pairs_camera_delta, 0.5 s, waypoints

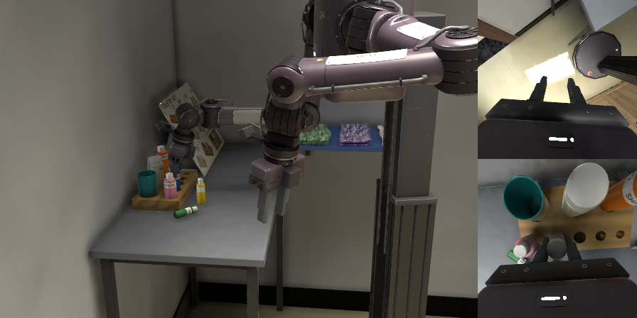R -205 57 1744, -23 91 35, 15 -32 94, 31. L 66 107 1098, -10 90 43, 71 -24 66, 41. Base. Camera 688, -2 -95 -32

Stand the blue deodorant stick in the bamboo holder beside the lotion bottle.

R: position x=+1 y=+7 z=+3 grip=-6 | L: position x=+0 y=+0 z=+0 rotation rx=+0.3 ry=-0.1 rz=-0.1 | base forward=+0 left=+0 turn_left=+0.0
